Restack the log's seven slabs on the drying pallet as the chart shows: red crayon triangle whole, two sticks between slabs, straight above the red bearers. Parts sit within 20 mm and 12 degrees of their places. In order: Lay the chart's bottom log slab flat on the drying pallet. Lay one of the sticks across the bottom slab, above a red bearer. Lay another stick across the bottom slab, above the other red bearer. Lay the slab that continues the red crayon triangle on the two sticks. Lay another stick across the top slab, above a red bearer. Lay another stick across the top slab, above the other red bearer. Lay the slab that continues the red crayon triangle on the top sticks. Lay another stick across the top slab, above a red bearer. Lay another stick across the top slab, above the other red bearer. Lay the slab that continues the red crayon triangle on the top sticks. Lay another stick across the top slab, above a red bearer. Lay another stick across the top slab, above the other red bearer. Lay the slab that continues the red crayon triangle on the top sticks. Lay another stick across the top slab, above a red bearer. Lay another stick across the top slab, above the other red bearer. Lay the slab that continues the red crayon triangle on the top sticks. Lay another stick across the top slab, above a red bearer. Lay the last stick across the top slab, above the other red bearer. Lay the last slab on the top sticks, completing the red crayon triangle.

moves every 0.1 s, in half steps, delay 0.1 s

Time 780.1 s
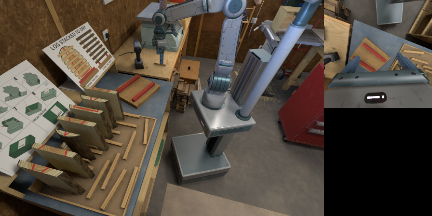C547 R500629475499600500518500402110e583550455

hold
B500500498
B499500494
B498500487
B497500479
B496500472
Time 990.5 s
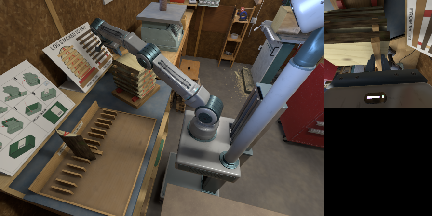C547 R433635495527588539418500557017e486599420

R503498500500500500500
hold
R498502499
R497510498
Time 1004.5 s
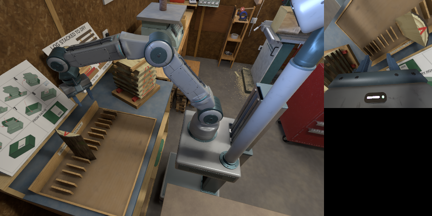C547 R410635379502600508432508427050e495569378

R461516416493462500500
R462518415492464501500
R464518416492464501500
R469518422493466500500
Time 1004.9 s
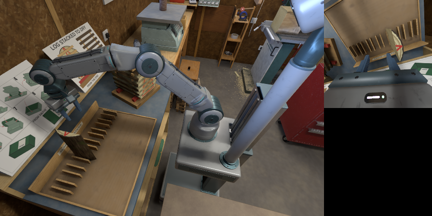C547 R402639361501600503455503411050e487578372

R472518432494470501500
R480514449497478500500
R486510464497484500500
R493504483
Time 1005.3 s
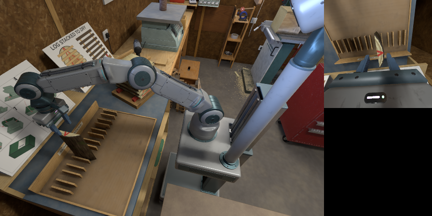C547 R396642347501600500473500404050e482586367

hold
hold
R502500501
hold
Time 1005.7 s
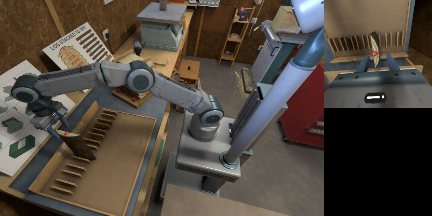C547 R396642346500600500475500403050e481586367

R500502500
R500510503
R501520506500498500500
R500524507
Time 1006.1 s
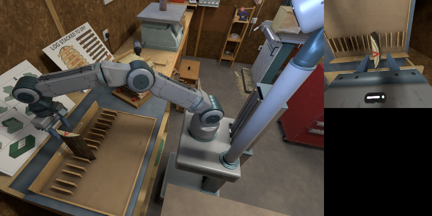C547 R396645347500600500476500403050e481586367

R501524506
R500524503
R502524501
R500524500e499502509
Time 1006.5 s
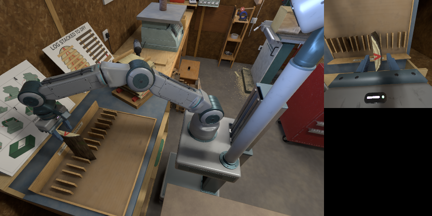C547 R396650347500600500476500403050e481586368

R502524501e497502508
R500524503e499502504
R500522500e499504502
R501514498
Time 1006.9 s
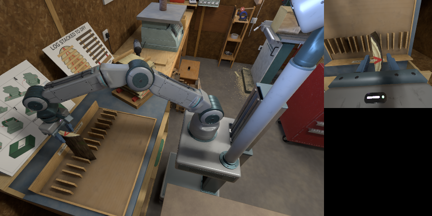C547 R396655347500600500476500403050e481587369

R500506500
hold
R500500500502500501460
R500500500502500501460
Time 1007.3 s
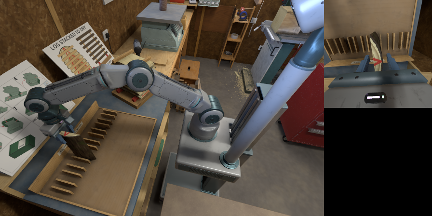C547 R396656347500600500476500403050e481587369

R500500500500500500460
R500500500500500500476
hold
hold
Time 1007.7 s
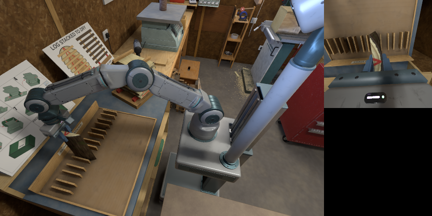C547 R396656347500600500476500403025e481587369

hold
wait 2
R500476500
R500452503
R501432506497502500500
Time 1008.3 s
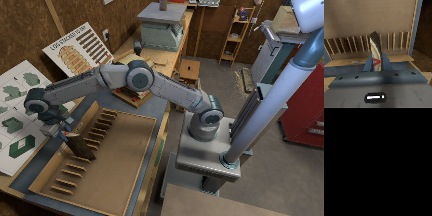C547 R396653347500600500476500403025e481586369

R508426513493506503500
R514430536488516506500
R524438560483526507500
R530448579480530508500
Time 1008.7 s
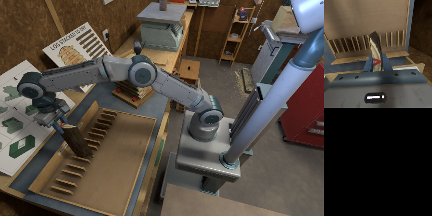C547 R398639352497600494468493405025e488577375

R531456588480530508500
R533462589481532509500
R535464590480532511500
R537466590481530513500
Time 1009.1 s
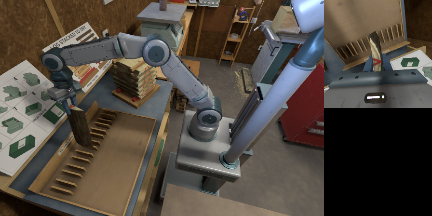C547 R405631371487597480449476418025e502565388

R539468591482530515500
R540472589482530515500
R540474586482530515500
R540478586484530516500
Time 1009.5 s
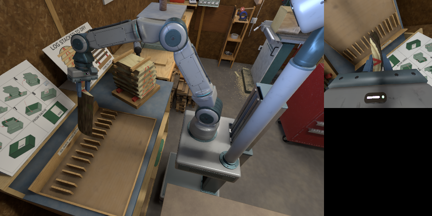C547 R413625390471591471436459435025e518556395

R542478586485530519500
R545478583486528520500
R546480581486528520500
R544482580488528521500
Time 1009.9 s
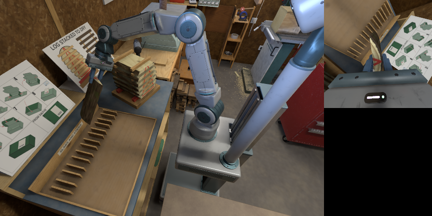C547 R422620408452582470431443455025e532551396

R544484580488528524500
R546486577488528524500
R546486574490528525500
R546488571492528526500
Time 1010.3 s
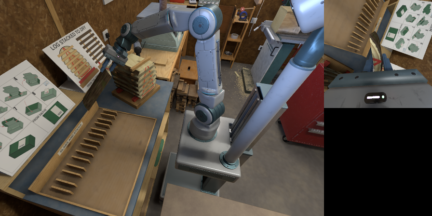C547 R432617425433570475435429475025e542548394

R548488570492528526500
R548490570494528525500
R548492568496528527500
R547494565498528528500
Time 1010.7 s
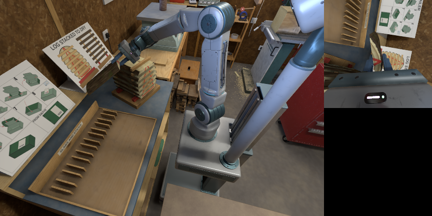C547 R442616440417555488446416491025e548546391

R547494565498528528500
R547496562498526528500
R548500560500528527500
R547502558503528527500
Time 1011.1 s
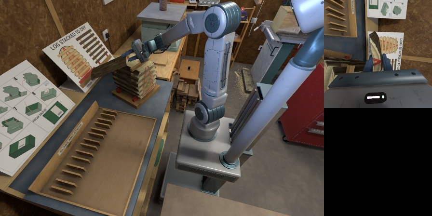C547 R452615453407537505463407501025e551546391

R549506556503528527500
R547510552504528525500
R547514552506530523500
R544520548506532523500
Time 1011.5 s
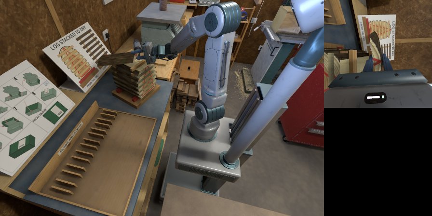C547 R462617465406519527481402504025e551546394

R544526545507532522500e492512546
R538534539507530517500
R533538533507528515500
R521534519505522511500
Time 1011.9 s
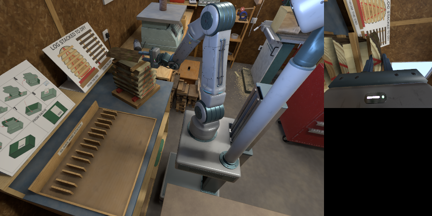C547 R471624474413505549495400502025e548549404

R514526512504514508500
R507512505
R503502502500502503500
hold
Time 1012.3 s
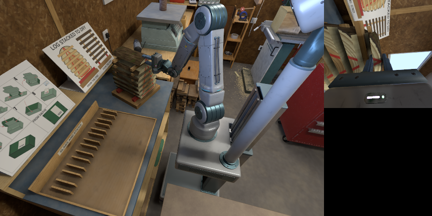C547 R474629477418501557499400501025e546551408

hold
hold
hold
R500508500503500502500
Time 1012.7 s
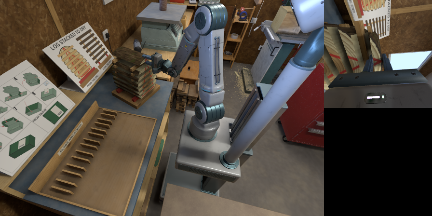C547 R474629477418502557499400501025e546551408

R500518500
R500520500502500504500
R500514500
R501508498
